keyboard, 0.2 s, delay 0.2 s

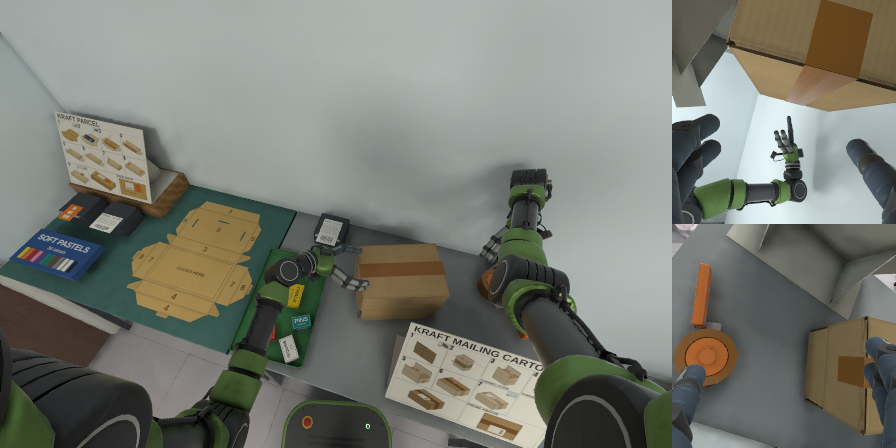R 505 762 441, -25 85 -46, -90 -38 -22, 126, tips 0 -75 145, 12 74 147, -12 74 146. L 72 760 398, 93 36 -1, -6 16 99, 105, tips 0 62 146, 12 -60 147, -12 -60 147. Base. Camera 1025, 0 81 59, 100 0 0

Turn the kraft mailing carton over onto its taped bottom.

B 8 27 -1.2
